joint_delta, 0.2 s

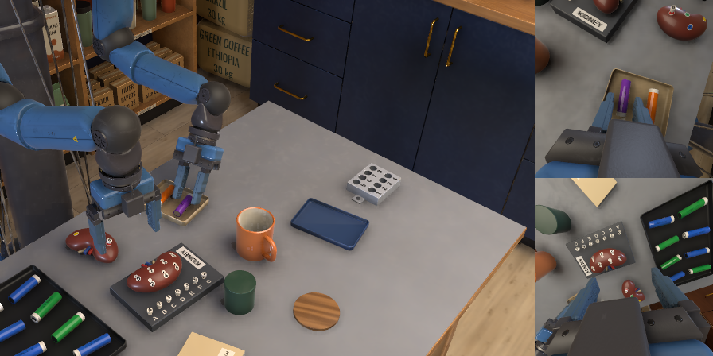R joints -19 31 82 0 -113 19, 576 -47 167, 0 0 -100, 0 -100 0, 94. L joints 15 -14 106 34 -84 -76, 406 176 29, 29 -50 -82, -86 -51 0, 35. Torso joints 730. Base. Camera 1377 -391 988, -60 49 -63, 59 80 6

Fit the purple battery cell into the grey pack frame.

L499500492500507496500 B500500500
